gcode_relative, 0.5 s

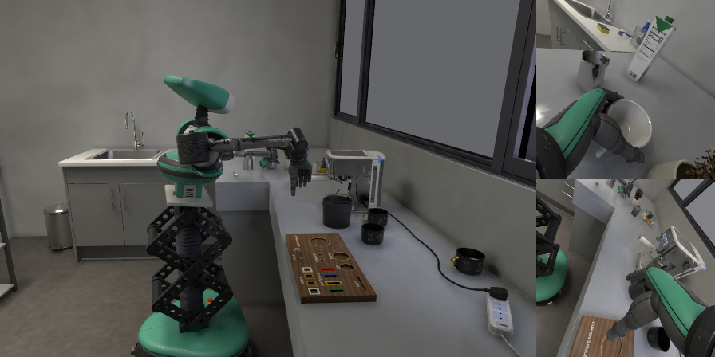R 329 -423 1042, 0 0 -100, 51 86 0, 96, tips 15 -12 123, 21 106 124, 4 106 125, -13 107 122, -28 104 102. L 604 678 897, 62 60 -50, 73 -68 9, 95, tips 15 13 122, 21 -100 126, 4 -93 125, -12 -91 121, -28 -94 108. Base. Camera -146 -1546 1395, 30 92 -25, 95 -31 1

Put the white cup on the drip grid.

T2 G91 G1 X-12.9 Y-12.4 Z27.7 A0.0 B0.0 C0.0 S72.4
T2 M100 (thumb) 0.3 -16.3 2.6
T2 M100 (index) -0.6 13.3 -1.0
T2 M100 (middle) -0.2 14.1 -1.9
T2 M100 (ring) -0.1 6.3 0.0
T2 M100 (little) 1.0 5.0 0.8
